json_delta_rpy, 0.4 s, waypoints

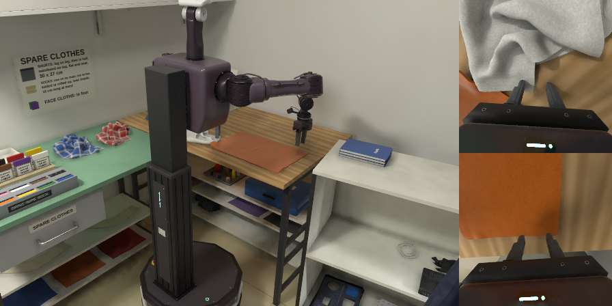R 555 -235 879, -6 0 -100, 100 1 -6, 44. L 455 239 814, -4 -3 -100, 82 57 -5, 44. Base. Camera -1022 -1108 1661, 69 58 -43, 66 -76 2

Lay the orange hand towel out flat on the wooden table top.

{"right": {"position": {"x": -0.1, "y": -0.1, "z": 0.1}}, "left": {"position": {"x": -4.9, "y": -3.6, "z": -1.7}, "rotation": {"roll": -0.3, "pitch": 0.5, "yaw": 0.0}, "grip": 0.30}, "base": {"forward": -0.1, "left": 0.0, "turn_left": 0.0}}
